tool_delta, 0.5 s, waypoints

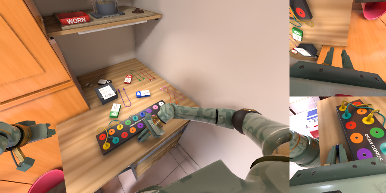R -19 575 238, -67 64 -39, -51 -1 86, 11. L -389 420 192, -17 87 47, -94 0 -34, 26. Base. Head -20 47. Camera 591, 0 73 69, 100 0 0

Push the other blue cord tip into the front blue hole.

R523506465494482506489 L499500501500500500500 B500500500
